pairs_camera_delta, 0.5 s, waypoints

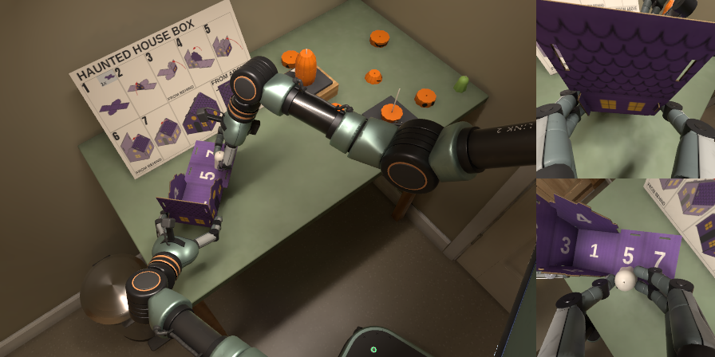R -103 -45 943, -33 58 74, -4 -80 60, 22, tips 0 -20 145, 12 19 146, -12 20 146. L -162 90 920, 19 -48 86, 98 9 -16, 93, tips 0 52 146, 12 -58 147, -12 -58 147. Base. Camera 931, -4 -50 -86

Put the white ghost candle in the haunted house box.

R: position x=-53 y=+31 z=+0 rotation rx=+1.2 ry=+8.3 rz=+14.8 grip=-15 thumb thumb_x=+0 thumb_y=+12 thumb_z=-4 index index_x=+0 index_y=-9 index_z=-3 middle middle_x=+0 middle_y=-10 middle_z=-3 | L: position x=+12 y=-3 z=+2 rotation rx=-1.6 ry=+1.1 rz=+2.1 grip=-15 thumb thumb_x=+0 thumb_y=-17 thumb_z=+0 index index_x=+0 index_y=+9 index_z=+1 middle middle_x=+0 middle_y=+20 middle_z=+1
